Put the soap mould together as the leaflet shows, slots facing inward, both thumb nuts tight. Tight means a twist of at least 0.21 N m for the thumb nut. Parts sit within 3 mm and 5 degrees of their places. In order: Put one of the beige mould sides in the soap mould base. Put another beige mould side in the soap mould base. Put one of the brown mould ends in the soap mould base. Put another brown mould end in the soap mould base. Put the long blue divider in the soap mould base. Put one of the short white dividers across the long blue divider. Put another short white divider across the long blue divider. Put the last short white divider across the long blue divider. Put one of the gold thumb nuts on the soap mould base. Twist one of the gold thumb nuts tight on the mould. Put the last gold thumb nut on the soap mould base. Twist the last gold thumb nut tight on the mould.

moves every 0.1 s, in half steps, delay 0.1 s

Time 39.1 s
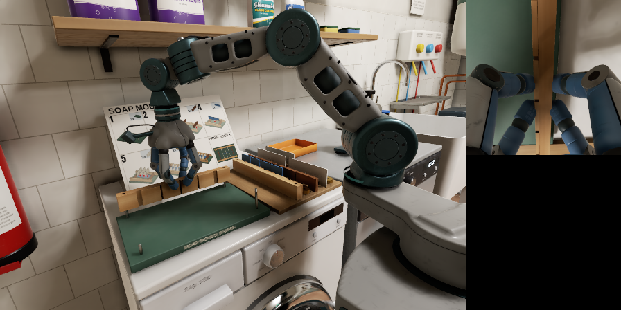C517 R455562395501600502523498597026t500477656i522500656m500522656r477500656e524486378

R496500498i464499476m499462472r537499475
R494500500i464499476m499462472r537499475
R496500504i464499476m499462472r537499475
R500500506i464499476m499462472r537499475
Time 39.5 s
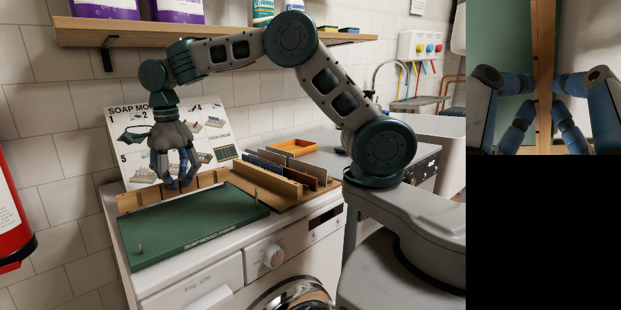C517 R454562395501600502523498597026t500477656i522500656m500522656r478500656e523486378

R502502504i464499476m499462472r537499475
R504504500i464499476m499462472r537499475
R502504500i464499476m499462472r537499475
R502504500i464499476m499462472r537499475
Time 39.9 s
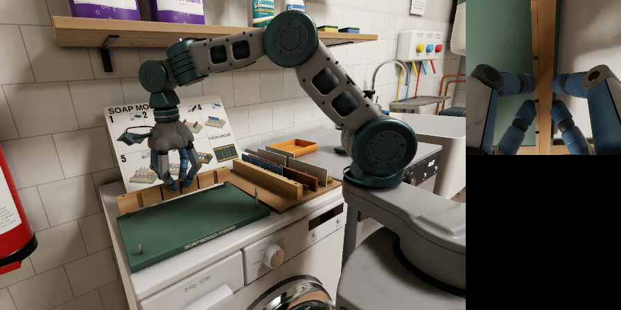C517 R455562395501600502523497597026t500477656i522500656m500522656r478500656e523486378

Ri464499476m499462472r537499475
Ri464499476m499462472r537499475
Ri464499476m499462472r537499475
Ri464499476m499462472r537499475
Ri464499476m499462472r537499475
R502500502i464499476m499462472r537499475
R502504502i464499476m499462472r537499475
R502510502i464499476m499462472r537499475
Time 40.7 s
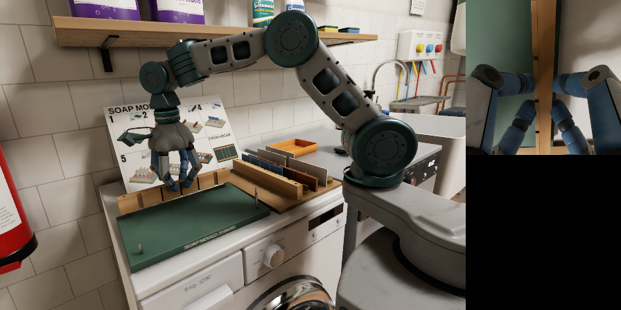C517 R455563395501600502523497597026t500477656i522500656m500522656r478500656e524486378

R502514502i464499476m499462472r537499475
R502516502i464499476m499462472r537499475
R502518502i464499476m499462472r537499475
R502512502i464499476m499462472r537499475
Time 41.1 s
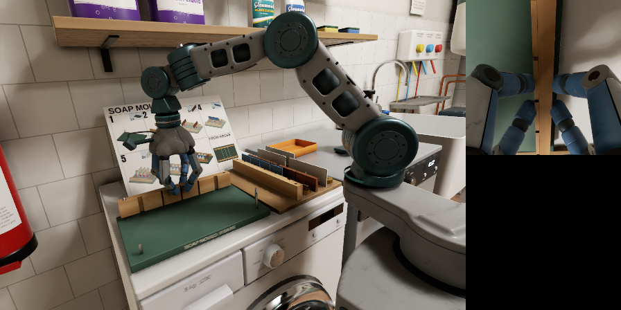C517 R455566395501600502523498597026t500477656i522500656m500522656r478500656e523487379

Ri464499476m499462472r537499475
Ri464499476m498462472r537499475
Ri464499476m498462472r537499475
R502502502t500516493i472499484m499470481r529499483
Rt500505498i490500496m500489495r510500496
Rt500499500i501500500m500501500r499500500
Rt500497500i503500500m500503500r497500500
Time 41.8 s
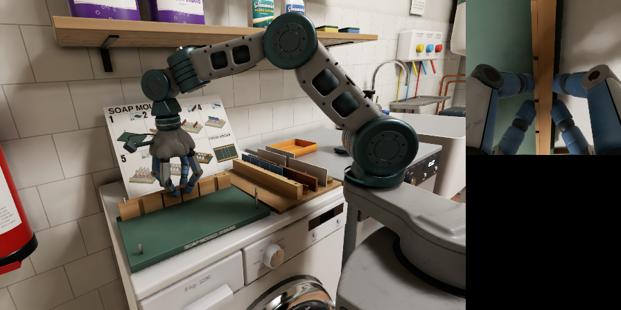C517 R455567395501600502523498597027t500477656i523500657m500523656r477500656e523487379

Rt500495500i505500500m500505500r495500500
R500502500500500500500t500492501i508500500m500508500r493500500
Rt500491501i508500500m500509500r492500500
Rt500495501i505500500m500505500
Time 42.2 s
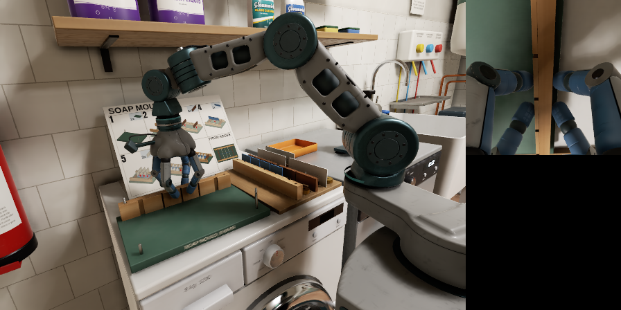C517 R455567395501600502523498597038t500471656i528500657m500528657r472500657e523487379

R500498500t500499500r498500500
R500490500t500501500
R500478500
R502464498
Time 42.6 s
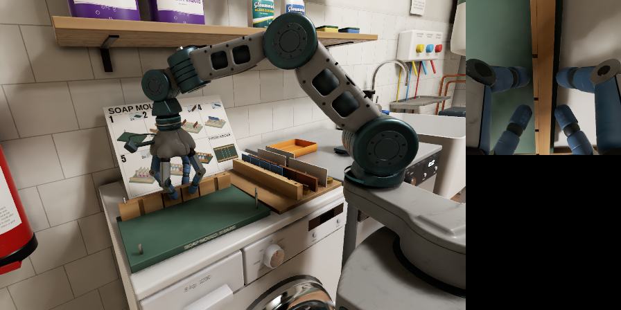C517 R455566395501600502523498597048t500466657i533500657m500533657r467500657e523487379

R506454500500498502500
R518450503502488506500
R536454504503478512500
R558464504507466518500
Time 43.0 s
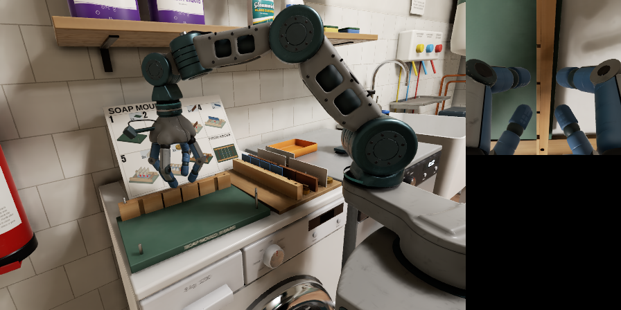C517 R457556395498600503517497599047t500467657i533500657m500533657r467500657e531482378

R576478505509454521500
R591490506513444521500
R603496508519438519500
R611498507523432515500
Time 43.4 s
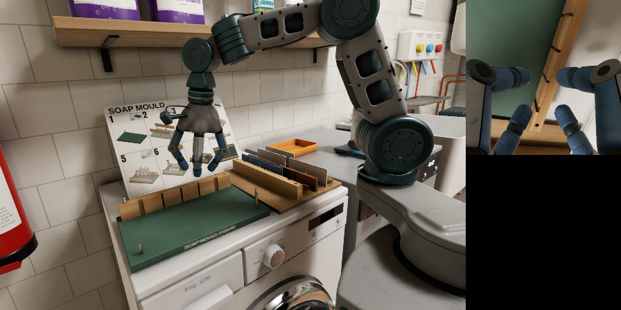C517 R471552396482598507487490599047t500467657i533500657m500533657r467500657e552475377

R615500507526430506500
R617500509528430498500
R615500509529432490500
R609500509527436482500
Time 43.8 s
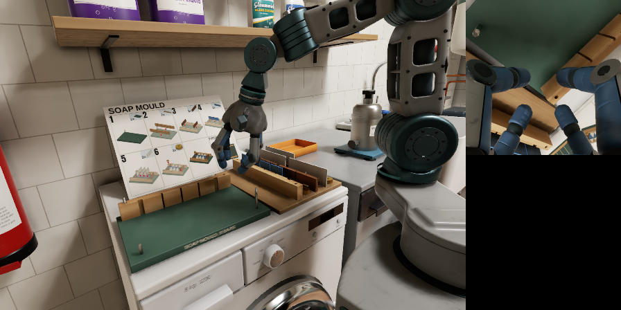C517 R498552399470594515437469571047t500467657i533500657m500533657r467500657e588470371

R601504508525440476500
R589510507522448473500
R576518505518456473500
R554524505513468477500
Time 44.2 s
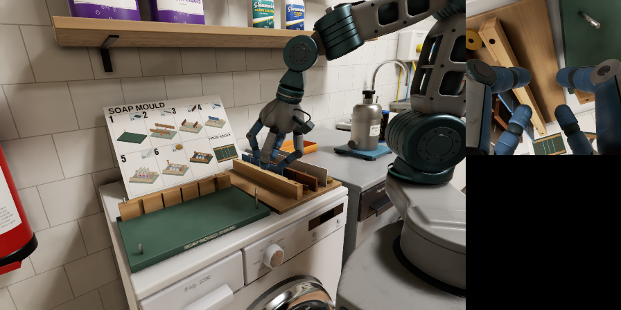C517 R519553400477595521410471532047t500467657i533500657m500533657r467500657e602471368

R536528504507478482500
R520524503503488488500
R508518500
hold
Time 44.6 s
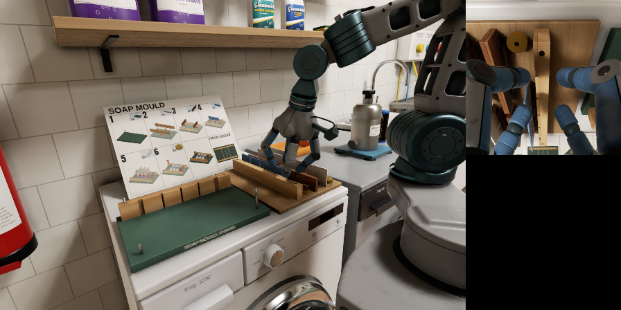C517 R527558401484596523404480517047t500467657i533500657m500533657r467500657e602471368

R498502500
hold
hold
R500508500i501500500m500501500r499500500
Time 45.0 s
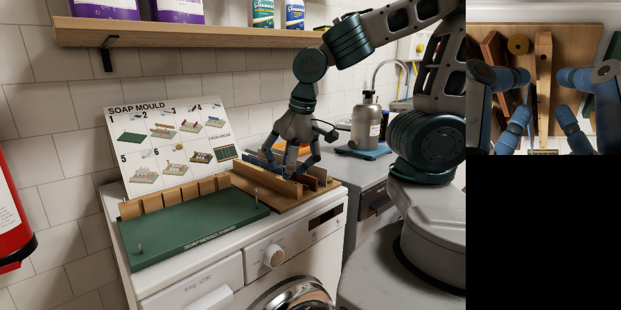C517 R527559401485596523403481517047t500467657i533500657m500533657r467500657e601471369

R500520500t500503499i495500499m500495499r505500499
R500530498t500502500i498500500m500498500r501500500
R500534498t500505499i492500498m500493498r507500498
R500532500t500499501i501500501m500501501r499500501
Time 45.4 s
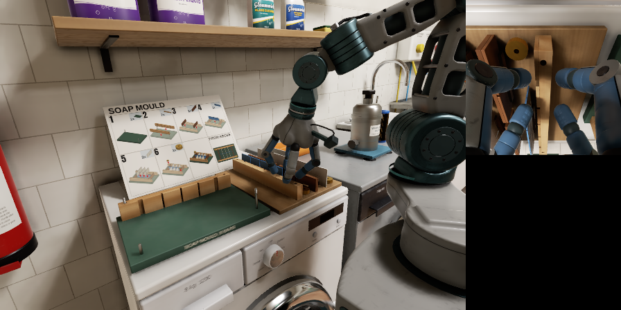C517 R527563401485596523403481517043t500469657i531500657m500531657r469500657e600471369

R500526500t500504499i493500498m500494498r507500498
R500518500t500498501i503500502m500503502r497500502
R500510500i503500501m500502501r498500501
R500504500
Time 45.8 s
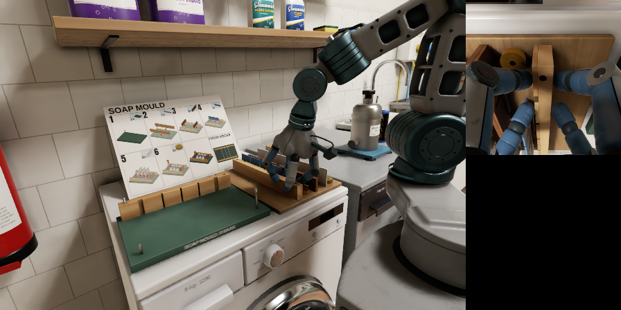C517 R527569401485596523403481517039t500470657i528500657m500529656r472500657e596471369

hold
Ri501500500r499500500
hold
Rt500505500i495500500m500496500r505500500
Rr505500500
Rt500505500i495500500m500495500
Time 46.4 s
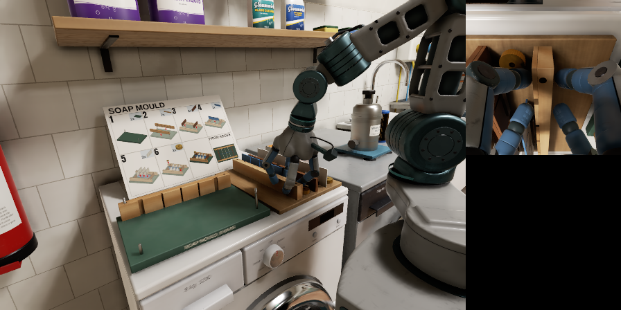C517 R527570401485596522403481517040t500471658i530500657m500530657r471500657e596471369

Rt500505500i495500500m500495500r505500500
Rt500505500i495500500m500495500r505500500
Rt500500499i498500500m500500501r501500500
Rt500510495i485500493m500485493r515500493
Rt500520489i471500483m500471483r529500483
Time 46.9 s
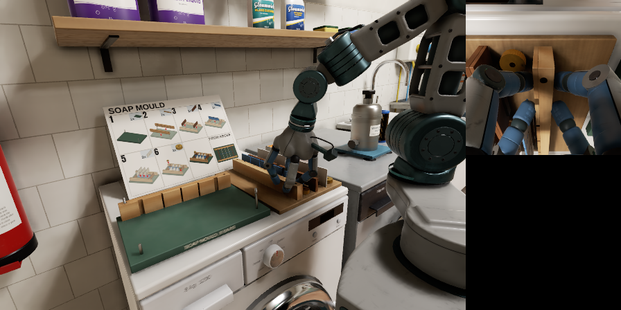C517 R527570401485596523403481517033t500474658i526500658m500526658r474500658e596471369

Rt500523488i466500479m500466479r534500479
R500488500t500518492i473500485m500473485r527500485
R500474500t500517492
R500458498
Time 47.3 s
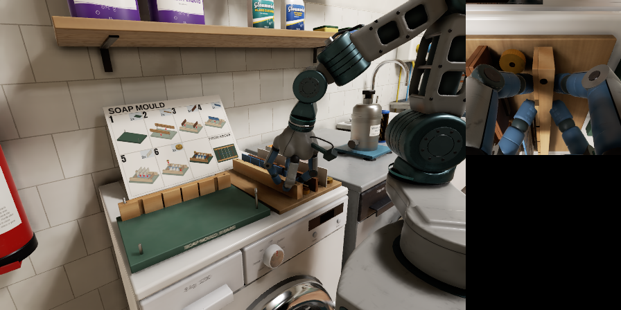C517 R527569401485596522403481517027t500477656i523500656m500523656r477500656e597471369

R498446498500496500500
R492436493500488498500t500518491i472500484m500472484r528500484
R485434489500478498500t500521489i468500480m500468480r531500480
R477442481498466496500t500523487i465500477m500465477r535500477
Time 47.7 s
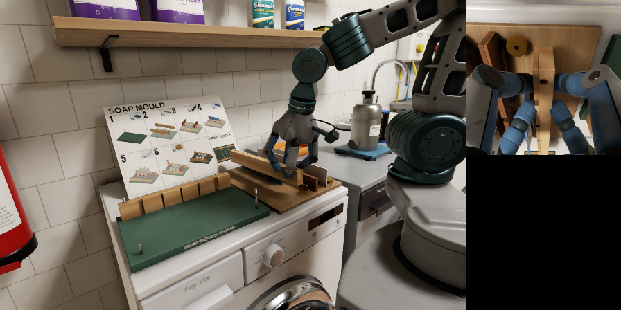C517 R526556400484597521402482511027t500477656i523500657m500523656r477500656e602472369

R470454476498456494500t500524487i463500476m500464476r536500476
R464474470498446494500
R460490466496440496500
R458496465496434498500
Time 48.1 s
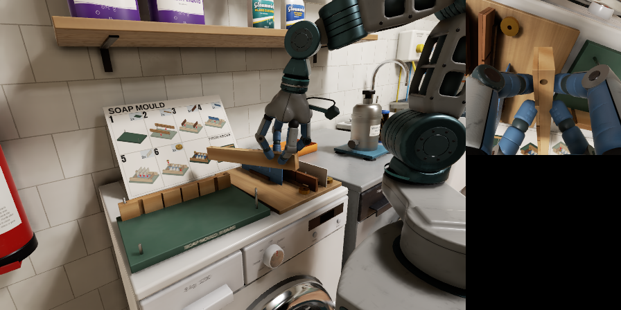C517 R520548395483598514403485482026t500478656i523500656m500523656r477500656e600472369

R456498463496432502500
R456500463496430504500
R458500463498432506500
R458500465498434508500
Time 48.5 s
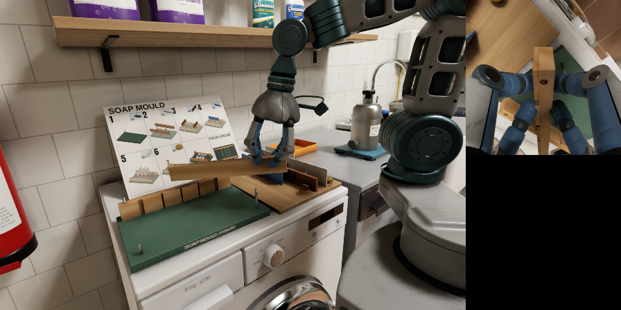C517 R510548386479598501423484438026t500478656i523500656m500523656r477500656e593471370

R460500466498438508500
R466502470499446510500
R470504474499454510500
R479510479498466508500
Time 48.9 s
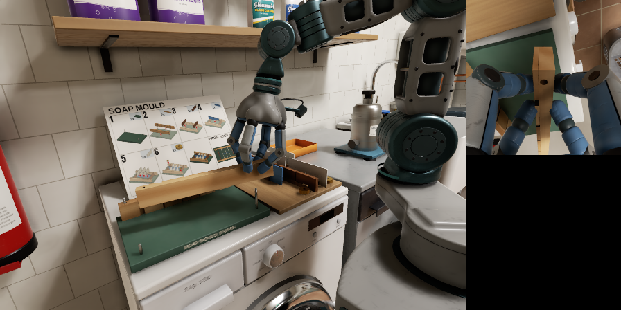C517 R502548379477597490460481410026t500478656i523500656m500523656r477500656e586470372

R483518487498476506500
R492518495498488504500t500523487m500463475
R498514498
R502508500500500502500
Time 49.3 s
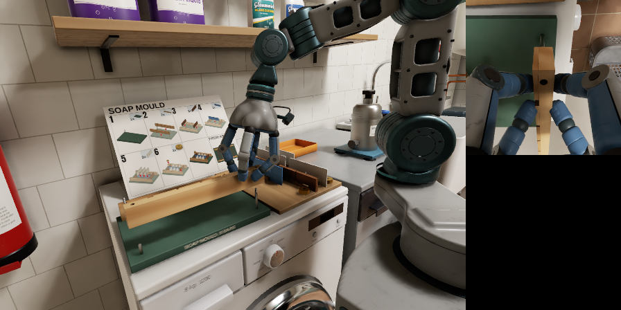C517 R498552375476596484480479404026t500478656i523500656m500523656r477500656e581471373

hold
R500498500
hold
R500498500498500502500
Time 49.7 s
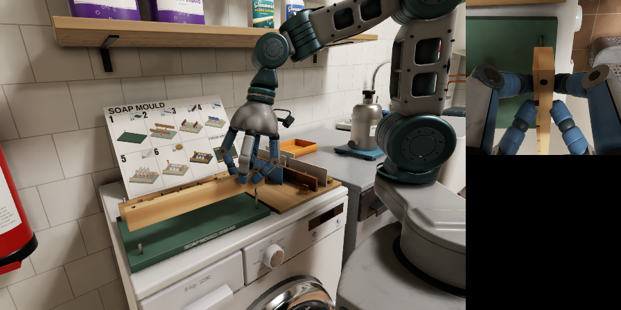C517 R498553375475596485480479404026t500478656i523500656m500523656r477500656e582471373

hold
R500500502
R496502500498500500500
R496508500
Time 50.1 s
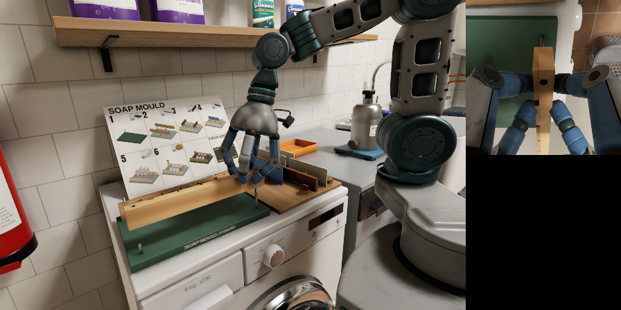C517 R498553375475595484480479404026t500478656i523500656m500523656r477500656e582471373

R498518500
R500522500
R500518502
R500512502
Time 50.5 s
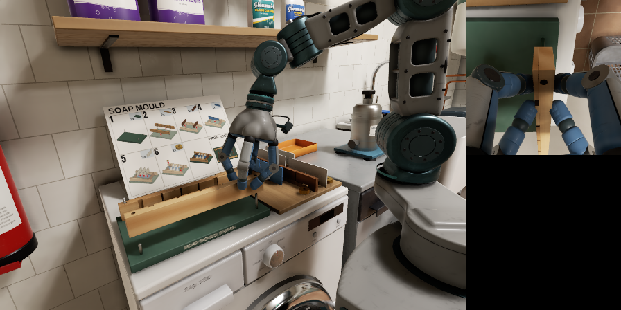C517 R497557375475595483480478405026t500478656i523500656m500523656r477500656e580471373

R502506502
R504500500
R504500498
hold
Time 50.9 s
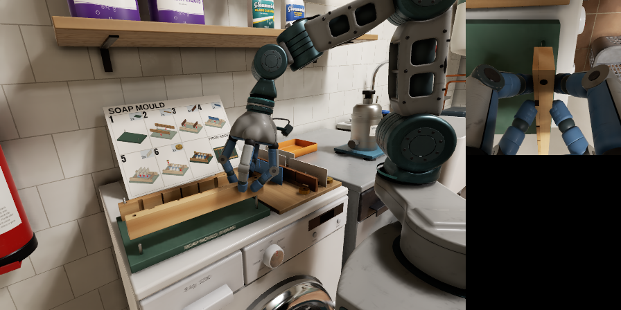C517 R498558375475595484480478405026t500478656i523500656m500523656r477500656e580471373

R502500496
R500502498
R498502500
Rt500522488i464500475m500463474
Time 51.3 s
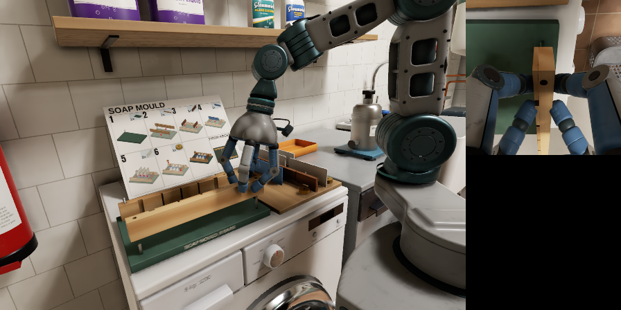C517 R498558375475596484480478404026t500478656i523500656m500523656r477500656e579471373

R498502504
hold
R500504502
R502506500
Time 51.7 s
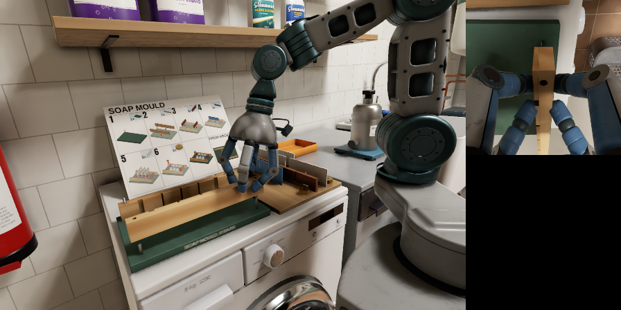C517 R497558375475596484480478404026t500478656i523500656m500523656r477500656e579471374

R502508500
hold
hold
R502504500
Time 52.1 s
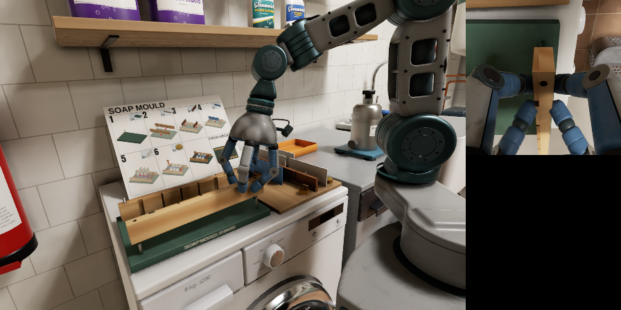C517 R497558375475596484480479404026t500478656i522500656m500523656r477500656e579471373

R502498500
R500494500
R500490500
hold
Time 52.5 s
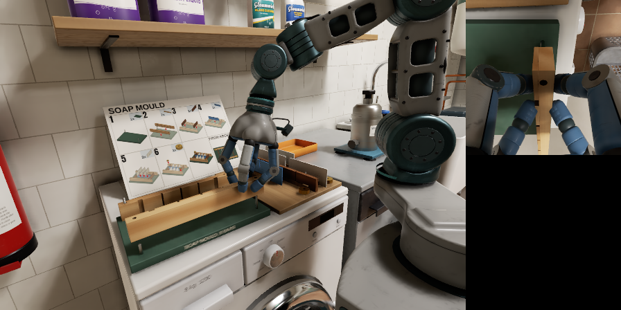C517 R498557375475596484480478404026t500478656i523500656m500523656r477500656e580471373

hold
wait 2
R502500502498500502500
R500502502
R500504504500500502500t500522489r536500475
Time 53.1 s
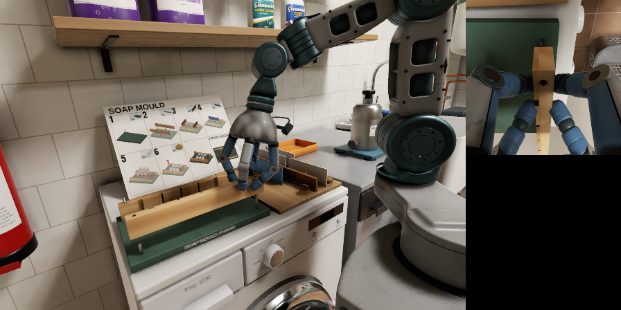C517 R498557375475595483480478405026t500478656i523500656m500523656r477500656e580471373

R502504502
R504502502
R506500500
R506500498
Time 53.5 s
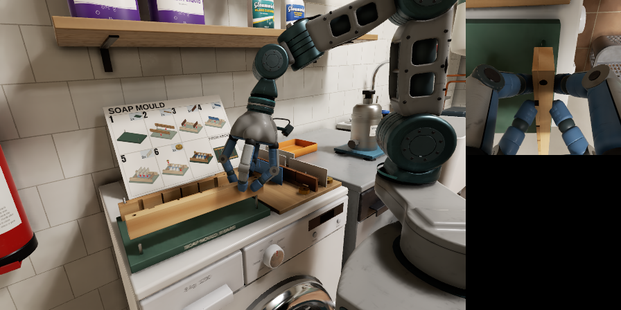C517 R498558376474595483480478405026t500478656i523500656m500523656r477500656e580471373

R504502496
R500502496
R498500498
R498500500
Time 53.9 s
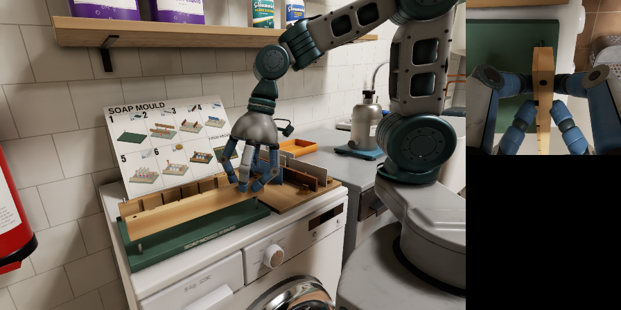C517 R498558375474595484480478404026t500477656i522500656m500523656r477500656e580471373

R498500502
R500502504
hold
R502502500
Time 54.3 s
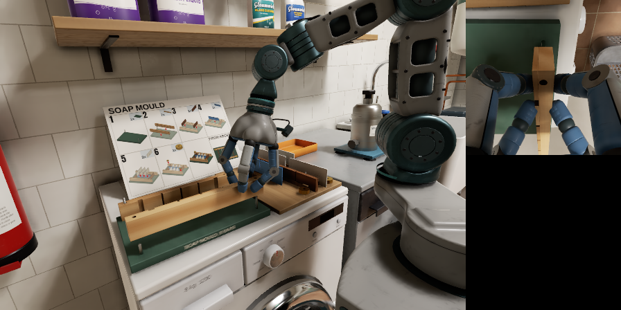C517 R497558376475595484480478405026t500478656i523500656m500523656r477500656e580471373

R502504500
R502504500
R502502500
hold
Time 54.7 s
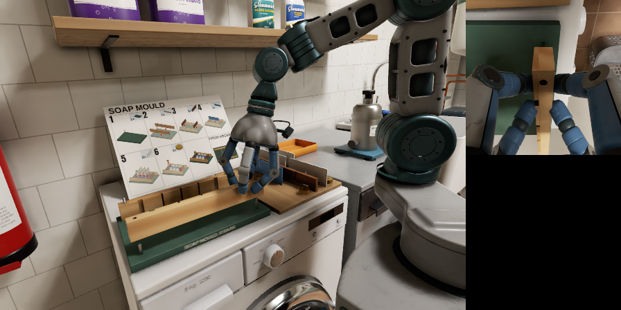C517 R498559375474595483480478405026t500477656i523500656m500523656r477500656e580471373

hold
R502500500
R502502500500500500500
R500506500
R500510500
R502514500
